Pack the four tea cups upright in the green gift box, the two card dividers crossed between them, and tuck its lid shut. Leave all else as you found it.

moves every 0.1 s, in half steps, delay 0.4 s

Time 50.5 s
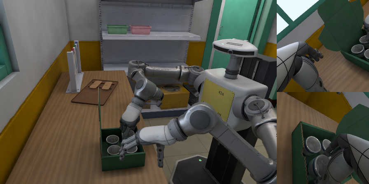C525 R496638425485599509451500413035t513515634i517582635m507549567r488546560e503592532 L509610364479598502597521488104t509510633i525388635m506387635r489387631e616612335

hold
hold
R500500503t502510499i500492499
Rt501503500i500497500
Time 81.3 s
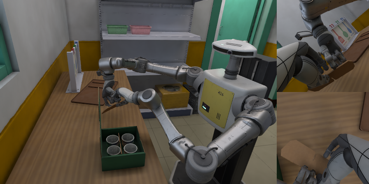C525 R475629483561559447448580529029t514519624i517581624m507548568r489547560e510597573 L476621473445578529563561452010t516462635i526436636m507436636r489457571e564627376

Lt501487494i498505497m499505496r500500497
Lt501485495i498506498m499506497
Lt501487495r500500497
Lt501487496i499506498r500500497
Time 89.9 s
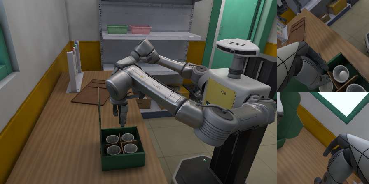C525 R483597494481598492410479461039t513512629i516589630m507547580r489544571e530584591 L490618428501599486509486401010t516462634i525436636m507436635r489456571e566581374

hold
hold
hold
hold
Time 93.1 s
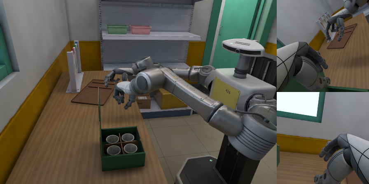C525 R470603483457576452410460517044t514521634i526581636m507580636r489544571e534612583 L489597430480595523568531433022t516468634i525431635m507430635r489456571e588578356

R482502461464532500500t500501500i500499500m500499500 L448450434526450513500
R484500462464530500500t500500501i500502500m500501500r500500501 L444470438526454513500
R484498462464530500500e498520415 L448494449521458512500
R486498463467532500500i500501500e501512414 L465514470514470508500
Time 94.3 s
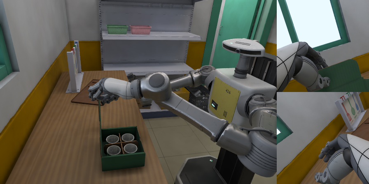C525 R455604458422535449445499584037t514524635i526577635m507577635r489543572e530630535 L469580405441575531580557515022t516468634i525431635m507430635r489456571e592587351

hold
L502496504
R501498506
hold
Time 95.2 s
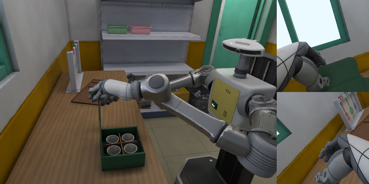C525 R454604458421535449446500584036t514524635i526577635m507577635r489543572e530630534 L469581405441575530580557516022t516468634i525431635m507430635r489456571e592588351

L512506504494500533500i500505500
L518506506494500536500t501496500i500505500m500505500
L524508509493500538500t500497500i500506500m500505500e506596499
L527512508493500538500t500502500i500501499m500505500
L525516510493502538500i500501499m500505500
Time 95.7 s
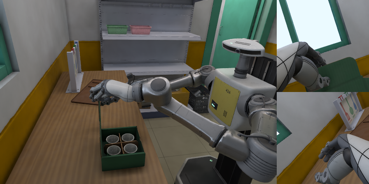C525 R454604458421535449446500584036t514524635i526577635m507577635r489543572e530630534 L469581405434569529574565514018t516467634i525433636m507432635r489456571e592594350

L523520510493502538500m500505500
L519520508493500538500m500505500
R500498503 L515520507493500538500t500497499i499505498m499501499
L511522506493502538500t501491498i498509498m499502498r500500497
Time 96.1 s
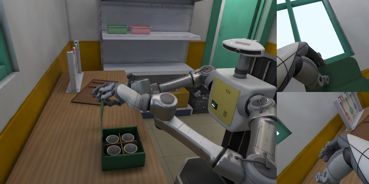C525 R454604458421535449446500584036t514524635i526577635m507577635r489543572e530630534 L473582406417550525554583511012t516464634i526435637m507439635r489456571e594613349

L509524505493500535500t501486497i498512497m499504497
L505522504494500531500t501486497i498512497r500500497
L502520501496500525500t500491497i498513496m500505497r500500497
L500516500t499494498m500506497r500500497
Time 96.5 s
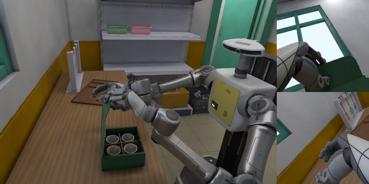C525 R454604458421535449446500584036t514524635i526577635m507577635r489543572e530630534 L477584407407527524529595506013t516466634i526431636m507443636r489456571e595640357

L499510502499500504500t499496498r500500497
Lt498498499i499507498m499507496r500499497
Lt498497499r500499497
Lt498497499r500499497
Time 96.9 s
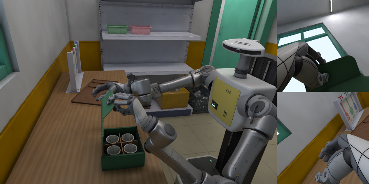C525 R454604458421535449446500584036t514524635i526577635m507577635r489543572e530630534 L479586408403507523507600501003t517458632i526434636m507443635r489456568e592664379

Lt498496499i499506498m500508496r500499497
Lt498495499i499505499
Lt497495499r500499498
Lt497495499
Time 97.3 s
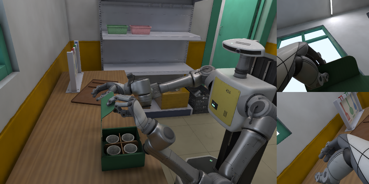C525 R454604458421535449446500584036t514524635i526577635m507577635r489543572e530630534 L479587407403505523505600501001t517457632i525438635m506443634r489455563e592667383

R503498502499500502500t500498499i500502500m500502500 Lt498497499i500503499m499504498
R508498503498500506500 Lt500500499i500501500m500501500r500500501
R509500505499500507500t500498500 Lt500501500i500500499m500500499
R506500505 Lt500501500i500499500m500499500
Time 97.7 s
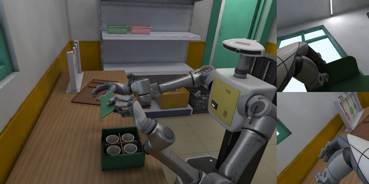C525 R454604458421535449446500584036t514524635i526577635m507577635r489543572e530630534 L479588407403505523505600501000t517458633i525439635m508444634r489454561e592667382

R503498502499500502500 L505496504t500502500
L515488504i500499500m500499499r500501500
L525480504503500500500t499505500i500497499m500496499
L534474502506500499500t498511501i500491499m500489500r500502504
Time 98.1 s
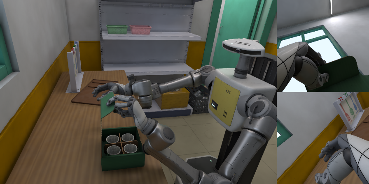C525 R455604458420532449446498584040t514522634i526579635m507579635r489543572e530631535 L479588407403505523505600501003t517458632i525438635m508442635r489453561e592667382

L539474490511498499500t497517501i500486500m500484501r500502507
L538482468522494494500t497517501i500482500m500484501r500502507e526490464
L530492449532490492500t498510501i500490501m499488501r500501505e525496471
L517500442535490492500t500502500i500498500m499494500r500500503e519504489
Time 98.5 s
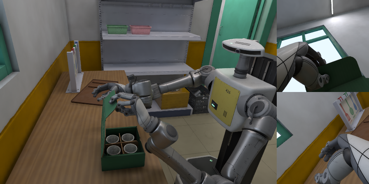C525 R455604458420531449446499584041t514522634i526579635m507579635r489543572e530631535 L482585408403505523506600502010t517463633i525434635m508440634r489454561e593665379

L507506442535490492500t500499500r500500502e510508500
L502510443534490489500i500503500e503508505
L496514446534492489500r500500501e499508507
L493516451534492489500
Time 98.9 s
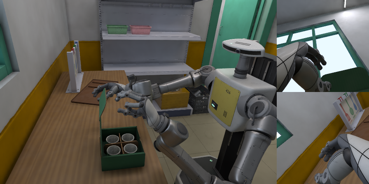C525 R456604458420531449446499584041t514522634i526579635m507579635r489543572e530631535 L489582399402506519510597521044t514480634i525417635m507422635r489457569e599663371

L490518451534490489500
L489520456535492487500
L488522460535492487500
L487522462534492486500
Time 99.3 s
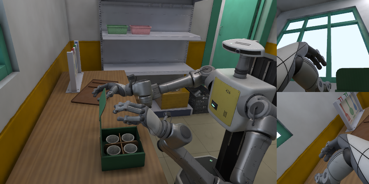C525 R455604458420531449446499584041t514522634i526579635m507579635r489543572e530631535 L489586386402509515515587546042t514478634i525421635m507421635r489456571e601664370

L486522463534492486500e484492508
L485522468534494486500
L483522469534494486500
L484520472534494486500
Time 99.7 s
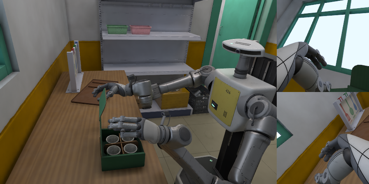C525 R455604458420531449446499584041t514522634i526579635m507579635r489543572e530631535 L486591376402515513520570569042t514478634i525421635m507421635r489456571e599665372

L483520474535494487500
L483520476534492486500
L482518481534492486500e468482515
L478516486534494486500
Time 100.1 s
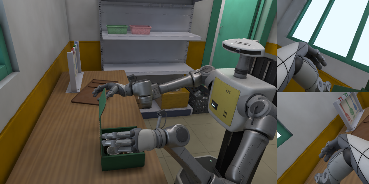C525 R455604458420531449446499584041t514522634i526579635m507579635r489543572e530631535 L482597368403521514523547585042t514478634i525421635m507421635r489456571e596663374

L476514491531494486500
L479508501527496488500
R502498504 L482502506519496492500
L492500504509498495500
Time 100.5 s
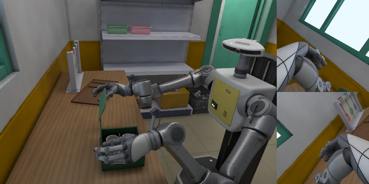C525 R455604458420531449446499584041t514522634i526579635m507579635r489543572e530631535 L478602363405527516522521595042t514478634i525421635m507421635r489456571e590661377

hold
hold
hold
R500498490500500497500 L497496513500500497500
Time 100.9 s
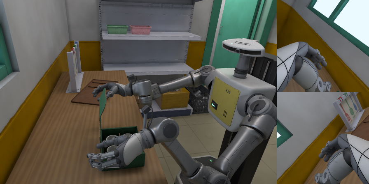C525 R455604458420531449446499584041t514522634i526579635m507579635r489543572e530631535 L473604363407531519520501598042t514478634i525421635m507421635r489456571e583657382

R500498480501500496500 L494496523501500496500
R512498479501498496500 L502498527501502496500
R525498484501494496500 L515498527500506497500
R533496490501490498500e499502504 L526496525498510499500
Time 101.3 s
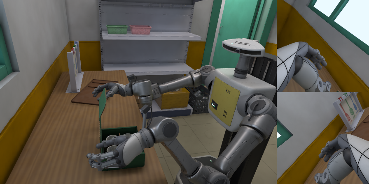C525 R455604458420531449446499584041t514522634i526579635m507579635r489543572e530631535 L473604363407532519520501598042t514478634i525421635m507421635r489456571e582656382

R537496491500490500500t499494500e500506510 L530496526500512500500t499506501
R537498486500490500500t498490501 L527496531500512500500t498510502
R536498477500488500500t498486501 L523496536500510500500t498513502e511508496
R533498470500490500500t497481502 L518496539500508500500t497518503
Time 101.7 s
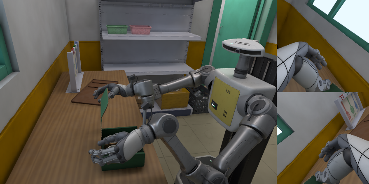C525 R458604454422534447444500583034t515529633i526579635m507579635r489543572e531631531 L474604368409534522523500597035t515471633i525421635m507421635r489456571e581656383

R531498471498492499500t497482502 L515498540500508500500t497517502
R522500469498492499500t498486501 L506500541500510500500t498514501
R513500467500490500500 L499500540500512500500
R506498469500486500500t499495500e498496499 L496498535500514500500
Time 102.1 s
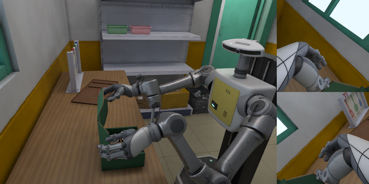C525 R466604451427534442438499578034t515529633i526579635m507579635r489543572e531632533 L480604373410534528530500595035t515472633i525421635m507421635r489456571e584659382

R503498477500484500500t500498501 L495496526500516500500t499503500
R503498490499490502500t500499501 L496496518t500502500
R504498498499496502500t500500501 Lt500501500
Rt500501500 Lt500500501
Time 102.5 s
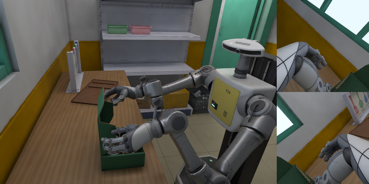C525 R470604443431535436432500573047t513516634i526579635m507579635r489543572e532633530 L481604382413534535538500593047t513484635i525421635m507421635r489456571e585660383

R502498501 Lt500499500
Rt500501500 Lt500499500
R500498500500494500500 L499498502500508500500t500499500
R497498500500484500500 L496498502500518500500
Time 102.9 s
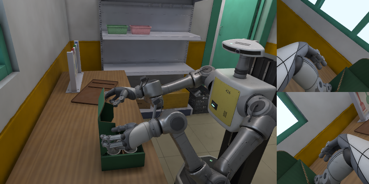C525 R470604441435534432428500569045t513518635i526579635m507579635r489543572e531633531 L480604384415534540543500590046t513483634i525421635m507421635r489456571e584660383

R494498501500474500500t500499500 L495498503500526500500
R493498499500466500500e496502550 L492498504500532500500t500501500e516484467
R493498499500462500500 L489498504499536502500
R493498499500462500500 L491498505499538502500
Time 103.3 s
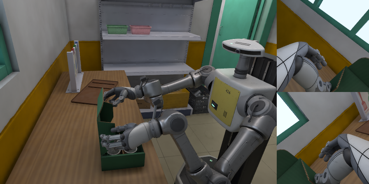C525 R470604440438534430425500566041t514522635i526579635m507579635r489543572e531633531 L480604384417534544547500588042t514479634i525421635m507421635r489456571e585660382

R491498498500462500500 L492496504500538500500
R492498497498462499500e495486545 L490496503500538500500
R494498498499462502500e495482542 L492496504500538500500
R495498496500462503500 L494496508499538502500
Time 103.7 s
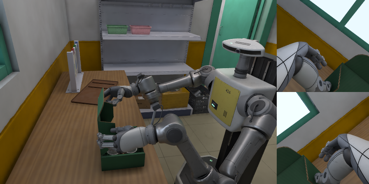C525 R469604439457535417411500545040t514523634i526579635m507579635r489543572e531633541 L478604386431534563567500574041t514478634i525421635m507421635r489456571e588657375

R498498496499462504500t500497500 L497498510499536504500t500501500
R502498494499464504500 L500498510498536506500
R504498495501464506500 L500498510498536506500
R505498494501462506500e490442525 L501498511498536506500
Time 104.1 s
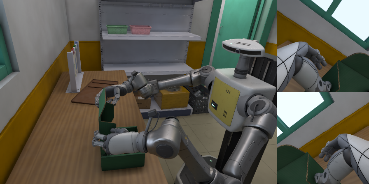C525 R468604437483535408402499518040t514523634i526579635m507579635r489543572e530631551 L477604387452535581586500551042t514478634i525421635m507421635r489456571e588650369

R505500494499462507500e488428521 L500498513496538505500
R505498494501464508500e489418511 L500498513495538506500
R511500496500468513500t500500499e492428507 L509500515495532513500
R522502497500474523500t500501500 L520504516492528519500
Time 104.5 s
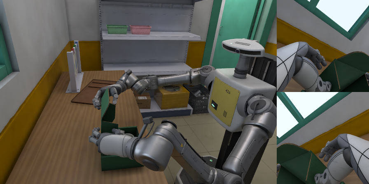C525 R469605435509535407401496489042t514521634i526579635m507579635r489543572e529624557 L477605389475534591597505525042t514478634i525421635m507421635r489456571e585643366

R533508500501478528500 L529508515490522525500t500499500
R537510501499482530500t500502500r500500499 L533508516491518531500t500499500
R538514504498488534500 L536512513491512534500
R539518505496494538500r500500498 L537518511493506535500
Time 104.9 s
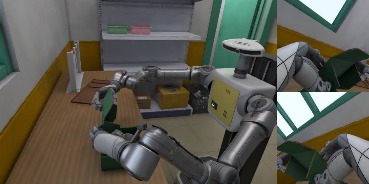C525 R471605434529536411408487464043t514520634i526579635m507579635r489543572e527609562 L479605391497536593599513499042t514479634i525421635m507421635r489456571e580635368

R542522505493498538500 L538522510492502537500
R542524505492500537500 L537524511493500538500t500498499i500502500
R538528507492500537500 L535526510494500536500
R536530506492500537500 L534528509494500536500
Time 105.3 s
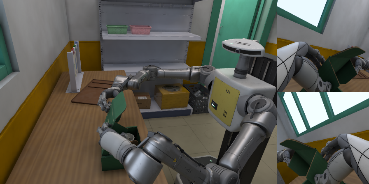C525 R478608434529543415418465454043t514520634i526580635m507579635r489543571e528608565 L486608394498542591592536486043t514479634i525420635m507421635r489456571e581639369

R533532506492498537500 L529532508494502536500t500498500i500501500
R531534506492498537500 L528534507494502536500r500500499
R525532507492500532500 L523530506494500533500
R519528505495500526500 L519526505496500528500
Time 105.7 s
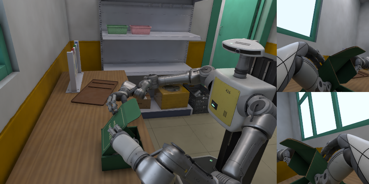C525 R485614436516546413432441456043t514521634i526580635m507579635r489544570e531627567 L493614395485545588579559483043t514479634i526420635m507421635r489456571e588652370

R513516505495500516500 L506518502496502518500r500500499
R504506508t500501500 L490512500496502505500
R499496512500498497500 L475508496497504498500i500501500
R496494515 L465510496495504496500
